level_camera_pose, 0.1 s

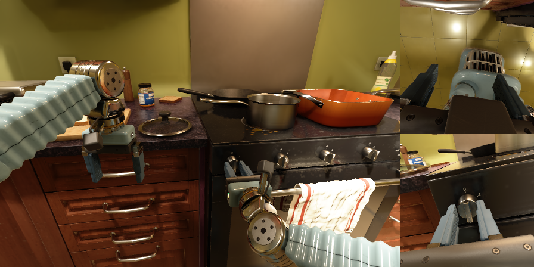R 97 289 436, -14 0 99, 99 1 14, 32. L -197 263 362, 0 100 0, 100 0 -1, 94. Camera 1141, 0 39 92, 100 0 0
R524572359486500599599501514032 L451566341500600500600500499094

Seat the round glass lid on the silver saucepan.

R525572358
